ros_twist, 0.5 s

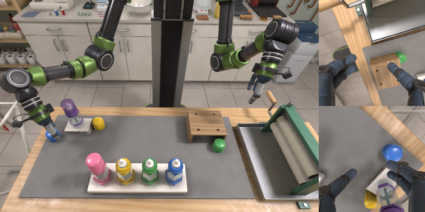R 588 -501 116, 0 0 -100, -73 -68 0, 58, tips 0 -38 145, 12 37 146, -12 37 146. L 474 299 233, 0 -1 -100, 93 -37 1, 60, tips 0 40 146, 12 -38 146, -12 -38 147. Base. Camera 988 -83 734, -66 1 -75, 0 100 2

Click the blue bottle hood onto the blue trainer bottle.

right_twist: {linear: {x: -0.040, y: -0.056, z: -0.034}, angular: {x: -0.01, y: 0.00, z: 0.14}}
right_gripper: {position: 0.058}
right_thumb: {thumb_x: 0.000, thumb_y: 0.000, thumb_z: 0.000}
right_index: {index_x: 0.000, index_y: 0.000, index_z: 0.000}
right_middle: {middle_x: 0.000, middle_y: 0.000, middle_z: 0.000}
left_twist: {linear: {x: 0.000, y: -0.001, z: 0.000}, angular: {x: 0.00, y: 0.00, z: 0.00}}
left_gripper: {position: 0.060}
left_thumb: {thumb_x: 0.000, thumb_y: 0.000, thumb_z: 0.000}
left_index: {index_x: 0.000, index_y: 0.000, index_z: 0.000}
left_middle: {middle_x: 0.000, middle_y: 0.000, middle_z: 0.000}
cmd_vel: {linear: {x: 0.000, y: 0.000}, angular: {z: 0.000}}
